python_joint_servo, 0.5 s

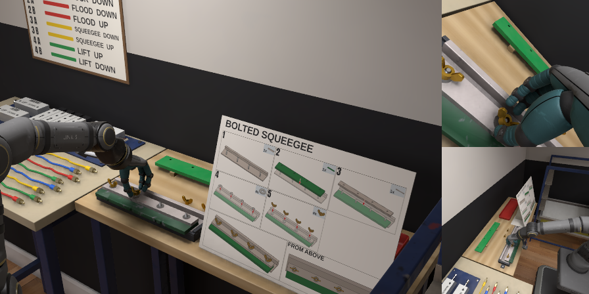R joints -51 11 -41 104 -4 31 18, 528 100 58, 0 0 -100, 100 -4 0, 25, tips 12 21 104, 18 60 106, 4 57 105. Torso joints 443. Base. Camera -318 -797 784, 71 54 -45, 59 -80 -2
arm.servo_j([-0.892, 0.200, -0.712, 1.823, -0.068, 0.540, 0.322])
arm.gripper.move(0.025)
arm.move_thumb(0.012, 0.021, 0.104)
arm.move_index(0.018, 0.060, 0.106)
arm.move_middle(0.004, 0.057, 0.105)
torso.move(0.443)
base.move(0.000, 0.000, 0.000)

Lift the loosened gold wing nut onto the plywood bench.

arm.servo_j([-0.909, 0.190, -0.719, 1.837, -0.090, 0.538, 0.347])
arm.gripper.move(0.013)
arm.move_thumb(0.013, 0.026, 0.104)
arm.move_index(0.018, 0.051, 0.106)
arm.move_middle(0.004, 0.051, 0.105)
